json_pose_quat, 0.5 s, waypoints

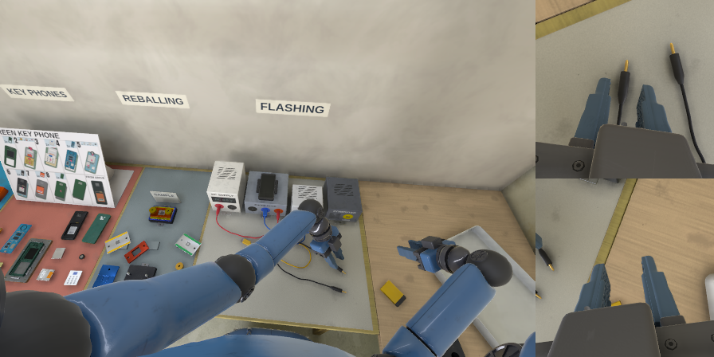R 418 -385 161, 48 28 -83, 50 -86 0, 34. L 401 -196 49, -35 -49 -80, -82 58 0, 29. Base. Camera 103 7 896, 59 5 -81, 9 -100 0
{"right": {"position": [0.418, -0.385, 0.161], "rotation": [0.077, -0.924, -0.248, -0.282], "gripper": 0.034}, "left": {"position": [0.401, -0.196, 0.049], "rotation": [0.281, 0.437, -0.842, 0.145], "gripper": 0.029}, "base": [0.000, 0.000, 0.000]}

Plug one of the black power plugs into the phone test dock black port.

{"right": {"position": [0.418, -0.386, 0.161]}, "left": {"position": [0.393, -0.207, 0.019], "rotation": [0.280, 0.443, -0.839, 0.146]}}
